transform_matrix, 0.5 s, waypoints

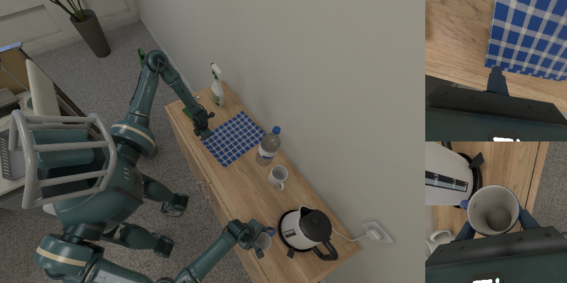R 638 21 878, 50 10 -86, -38 -87 -32, 78. L 257 447 848, 0 1 -100, 79 -61 0, 0. Camera 494 -89 1855, -16 46 -88, 96 27 -3
right matrix: 0.779 -0.384 0.495 0.638 -0.490 -0.866 0.098 0.021 0.391 -0.319 -0.863 0.878; gripper: 0.078
left matrix: 0.611 0.792 0.005 0.257 0.792 -0.611 0.012 0.447 0.012 -0.003 -1.000 0.848; gripper: 0.000

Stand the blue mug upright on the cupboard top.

right matrix: 0.708 -0.179 0.684 0.645 -0.155 -0.983 -0.097 0.009 0.689 -0.037 -0.723 0.870; gripper: 0.066
